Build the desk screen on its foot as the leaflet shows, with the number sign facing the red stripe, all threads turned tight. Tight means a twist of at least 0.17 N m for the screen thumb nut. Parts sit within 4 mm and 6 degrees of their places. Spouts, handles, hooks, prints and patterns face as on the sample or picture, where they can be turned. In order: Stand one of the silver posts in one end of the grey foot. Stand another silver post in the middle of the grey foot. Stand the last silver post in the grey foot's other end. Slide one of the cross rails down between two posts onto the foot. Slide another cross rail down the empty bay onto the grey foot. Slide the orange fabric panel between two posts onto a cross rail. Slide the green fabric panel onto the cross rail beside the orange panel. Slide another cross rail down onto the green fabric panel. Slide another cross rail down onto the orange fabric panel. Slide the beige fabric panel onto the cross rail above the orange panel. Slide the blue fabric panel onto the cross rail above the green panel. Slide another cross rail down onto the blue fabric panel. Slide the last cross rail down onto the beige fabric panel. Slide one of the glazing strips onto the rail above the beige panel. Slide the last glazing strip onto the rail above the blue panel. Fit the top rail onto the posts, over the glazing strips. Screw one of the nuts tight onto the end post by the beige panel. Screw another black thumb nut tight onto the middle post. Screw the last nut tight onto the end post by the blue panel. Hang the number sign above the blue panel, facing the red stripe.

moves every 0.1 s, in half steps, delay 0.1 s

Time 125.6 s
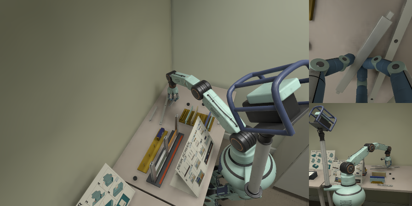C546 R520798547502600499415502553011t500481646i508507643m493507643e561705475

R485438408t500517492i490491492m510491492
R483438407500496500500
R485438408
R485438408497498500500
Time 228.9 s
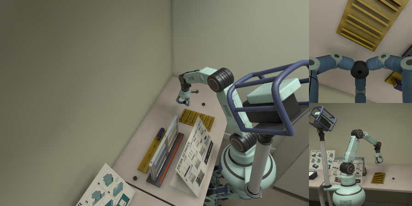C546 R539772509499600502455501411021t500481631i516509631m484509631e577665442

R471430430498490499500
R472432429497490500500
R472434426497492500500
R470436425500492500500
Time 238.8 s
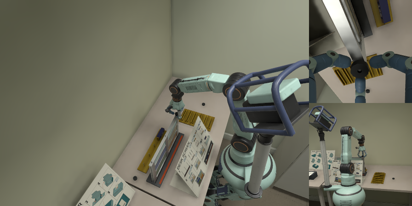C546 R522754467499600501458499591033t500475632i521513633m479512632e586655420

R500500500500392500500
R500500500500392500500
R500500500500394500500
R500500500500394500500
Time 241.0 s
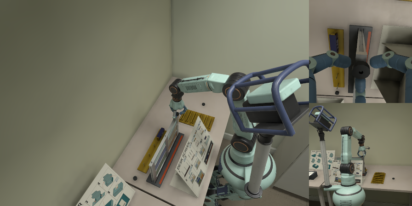C546 R522754467499600500563500422033t500475632i521513633m479512632e585656420

R501500498500506500500i496497500m504498500
R501500498500520500500t500500499i498499499m501499500
R500500500500538500500t500501498i496498497m504498497
R500500500500568500500t500503498i495498497m505497497
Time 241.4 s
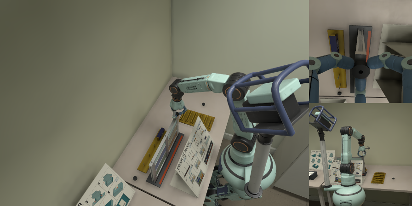C546 R522754467499600500554500416025t500480632i518510633m482510632e585655420

R500500500500594500500t500501499i497499498m503498498
R500500500500604500500i497499498
R500500500500606500500t500501499i496498497m504498498
R499498502500606500500t500503499i495498497
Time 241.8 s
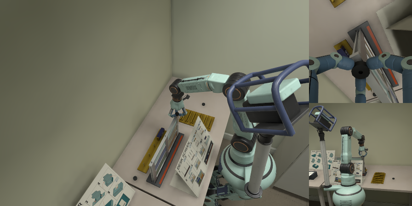C546 R522754466499600500488500401023t500480631i517509632m483510632e586655420

R499498502500608500500i494498497m505497497
R499500502500608500500t500503498i493498496m506496496
R500498500500608500500t500503498i492497496
R499498502500608500500
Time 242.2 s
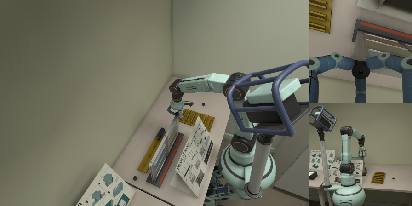C546 R522754466499600500420499440022t500481631i517509632m484510631e586655420

R499498502500606500500
R499498502500606500500
R499498502500606500500i492498496
R499498502500606500500
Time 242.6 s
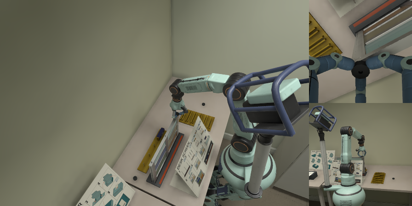C546 R522754466499600500401499516022t500481631i517508632m484510631e586655420

R500498503499608502500
R500498503499608502500
R500498503500606500500
R500498503500606500500
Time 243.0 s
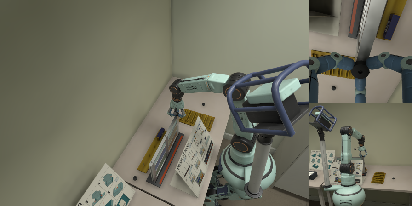C546 R522754466499600500442499582022t500481631i517508632m484509631e586655420

R502498501500608500500
R502498501500608500500
R502498501500606500500
R502498501500606500500
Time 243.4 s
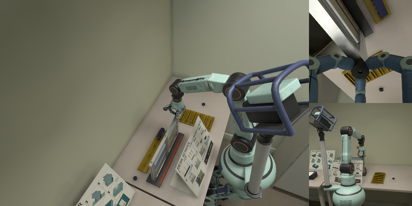C546 R522754466499600500519500598022t500481631i517508632m483509631e586655420

R502498501500608500500
R502498501500608500500
R502498501500608500500
R500498500500606500500
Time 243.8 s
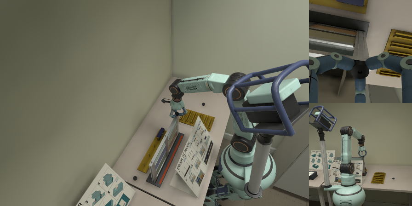C546 R522754467499600500584501554022t500481631i516508632m483509631e586655420

R500498500500606500500
R500498500500606500500
R500498500500598500500t500504498
R500498500500562500500
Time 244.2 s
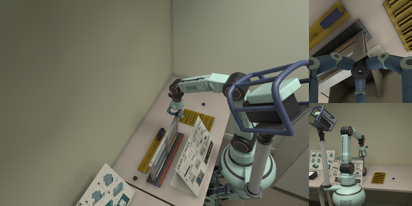C546 R522754467499600500598501478022t500481631i516508632m483509631e586655420

hold
R500498500500504500500
hold
hold
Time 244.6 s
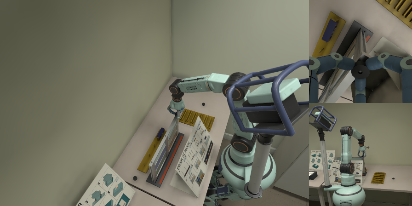C546 R522754467499600500592501460022t500481631i516509632m483509632e586655420

hold
hold
R500496500
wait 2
R500498500t500503498i495499497m505497497
R500500500500496500500t500501499i498499499m502499499
R500500500500482500500t500499500i501500500m499500500
R500500500500462500500t500497500i503501500m497502500
R500500500500432500500t500496500i504502500m497502500
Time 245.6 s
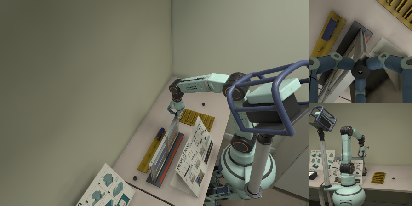C546 R522754467499600500595501469024t500480631i517509632m482510632e586655420

R500500500500406500500
R501500498500396500500t500498500i503502500
R501500498500394500500t500498500
R500500500500394500500t500499501
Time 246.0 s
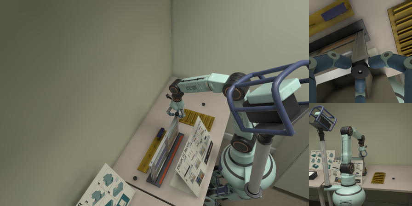C546 R522754466499600500593501537031t500477631i521511632m479512632e586655420

R500500500500392500500t500499501
R500500500500394500500i500501501m499501501
R500500500500394500500
R500500500500392500500
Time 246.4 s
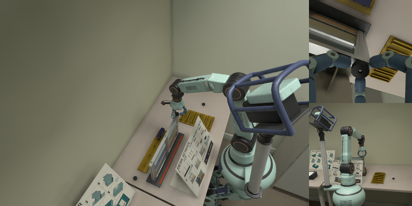C546 R522754466499600500537500593033t500475632i522512632m479512632e586655420

R500500500500394500500
R500500500500394500500
R500500500500392500500
R500500500500394500500
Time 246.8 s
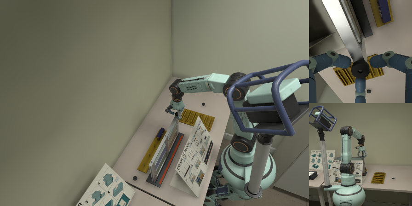C546 R522754466499600500459499591034t500475632i522512633m478512633e586655420

R499500502500394500500
R499500502500394500500
R500500500500394500500
R500500500500394500500
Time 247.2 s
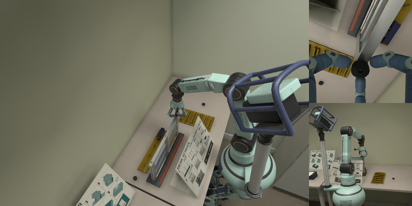C546 R522754467499600500406499534034t500475632i522512633m478512633e586655420

R500500500500394500500
R500500500500392500500
R500500500500394500500
R500500500500392500500
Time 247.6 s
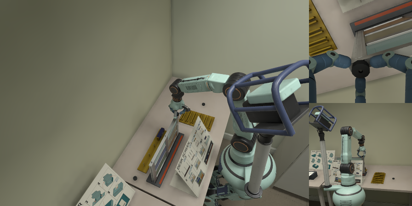C546 R522754467499600500410499455034t500475632i522512633m478512633e586655420

R500500500502394501500
R500500500502392501500
R500500500501392498500
R500500500501394498500
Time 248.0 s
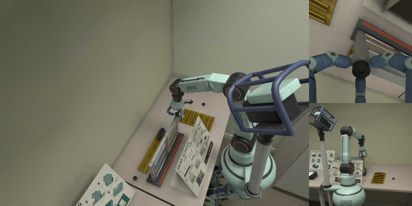C546 R522754467499600500470500405034t500475632i521513633m478512633e585655420

R500500500500392500500
R501500498500394500500
R500500500500402500500
R500500500500438500500
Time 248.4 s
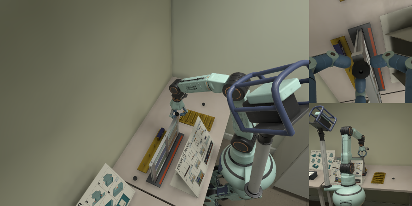C546 R522754466499600500547500412034t500475632i521513633m478512633e585655420

hold
hold
hold
hold
hold
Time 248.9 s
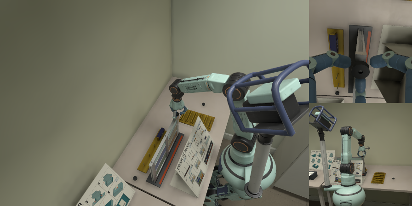C546 R522754467499600500562501422034t500475632i521513633m478512633e585655420

R500502500
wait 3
Rt500505501i495497500m505497500
R500500500500504500500
R500500500500520500500t500505500
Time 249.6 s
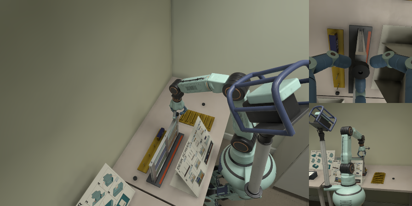C546 R522754467499600500562501421029t500477633i520511633m480511633e585655420

R500500500500540500500t500500499i498499499m502499499
R500500500500566500500t500502498i496498497m504498497
R500500500500592500500t500503497i495497496m505497496
R500500500500604500500i495497496m505496496
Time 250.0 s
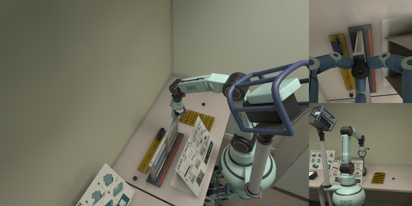C546 R522755466499600500528500404024t500480632i517510632m483510632e585656420

R499498502500606500500t500503498i494497496m505496496
R499498502500606500500t500504498i493497496m506496496
R500498500500608500500m506495496
R500498500500606500500
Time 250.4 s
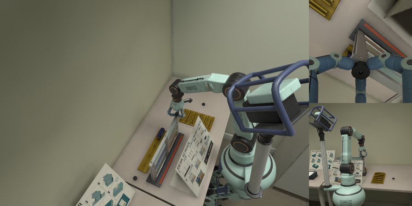C546 R522755466499600500450500413022t500480631i517509632m484510632e585655420

R499498502500606500500
R499498502500606500500
R499498502500608500500
R499498502500608500500
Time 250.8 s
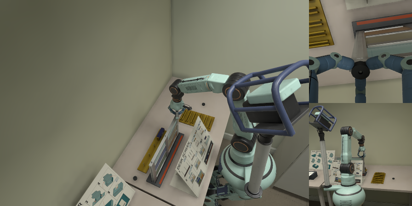C546 R522755466499600500403499475022t500480632i517509632m484509631e585656420

R499498502500606500500
R500498500499606502500
R500498500499606502500
R500498503500606500500
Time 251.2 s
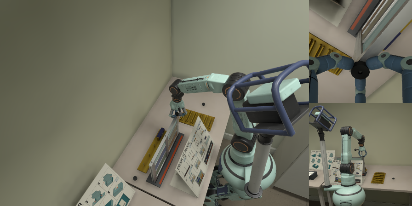C546 R522755466499600500415499553022t500480632i517509632m484509632e585655420

R500498503500606500500
R500498500500608500500
R500498500500606500500
R500498500500608500500
